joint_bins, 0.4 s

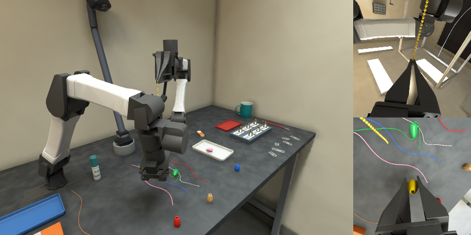R joints 30 31 72 77 75 78, 360 -27 107, -14 22 -97, 75 66 4, 19. L joints 51 -39 122 5 88 1, 268 37 365, 61 -79 4, 79 61 -1, 3. Camera 786 -318 476, -72 60 -36, 64 76 -2

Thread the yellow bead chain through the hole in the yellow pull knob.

130 126 135 129 127 137 58 130 177 101 88 128 120 7
